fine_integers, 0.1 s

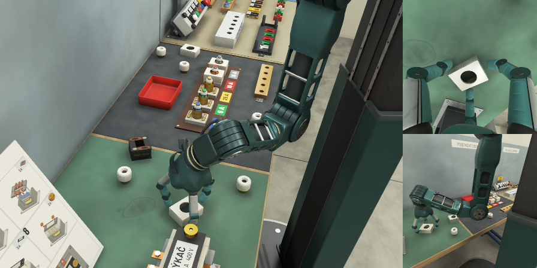R 340 149 25, 0 0 -100, -92 40 0, 77, tips 0 -47 153, 41 23 152, -41 24 152. Base. Camera 423 771 749, -12 -77 -62, -99 10 8
33981,14940,2534,17219,-26257,54,7744,0,-4718,15280,4058,2343,15242,-4072,2351,15244,0,0,0

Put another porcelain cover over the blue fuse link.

33982,14944,2527,17227,-26262,53,7587,0,-4417,15282,3824,2200,15244,-3829,2197,15241,-4,1,0
